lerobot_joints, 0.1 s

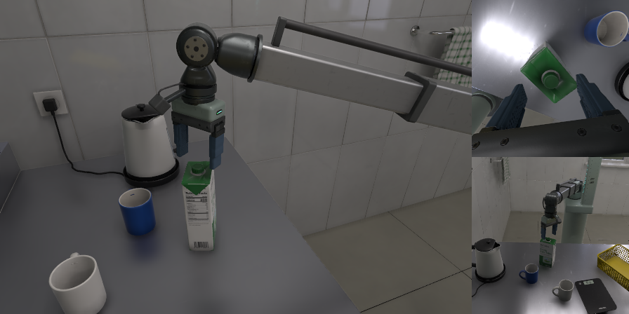R joints -75 104 253 287 0 -100 123, 318 988 233, 1 6 -100, 75 66 5, 75. Camera -221 1073 539, 83 -26 -50, -30 -95 -1
{"j1.pos": -74.8, "j2.pos": 103.9, "j3.pos": 253.5, "j4.pos": 286.8, "j5.pos": 0.2, "j6.pos": -100.2, "j7.pos": 123.3, "grip.pos": 80}

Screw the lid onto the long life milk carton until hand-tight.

{"j1.pos": -74.8, "j2.pos": 105.5, "j3.pos": 237.5, "j4.pos": 270.6, "j5.pos": 0.1, "j6.pos": -93.5, "j7.pos": 123.2, "grip.pos": 80}
